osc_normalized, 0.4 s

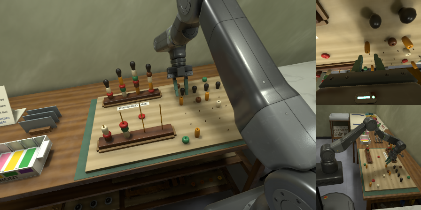R 626 -1 83, -49 9 -86, -16 -99 -1, 34. Base. Camera 16 243 533, 77 -16 -61, -27 -96 -9

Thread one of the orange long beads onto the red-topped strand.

[0.003, 0.008, -0.149, 0.000, 0.000, 0.000, 0.39, 0.000, 0.000, 0.000]
